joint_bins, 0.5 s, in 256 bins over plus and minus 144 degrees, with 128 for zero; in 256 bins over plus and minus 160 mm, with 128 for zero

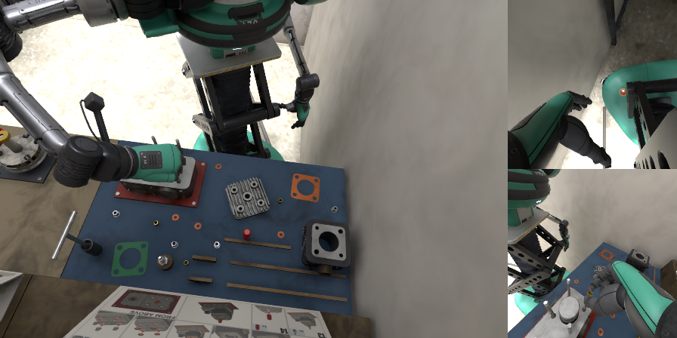R joints 85 88 -88 112 131 -78 -50, 321 -279 971, -41 11 -90, 26 96 0, 1, tips 15 35 124, 16 58 126, 6 44 71, -10 40 64, -21 39 57. L joints -48 5 0 123 1 -75 34, 73 212 636, -60 -27 -76, -63 -43 65, 96, tips 15 12 123, 21 -106 124, 4 -106 125, -13 -107 122, -28 -104 102. Torso joints 273. Base. Camera 683 -263 1522, -42 24 -87, 40 91 6

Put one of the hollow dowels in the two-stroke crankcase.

124 127 126 127 127 132 125 0 128 128 128 128 128 128 128 128 128 128 128 128 128 128 128 128 128 128 128 128 128 128 255 128 128 128 128 128 128 128 128 128 128 128 128 128 128 128 128 128 128 128
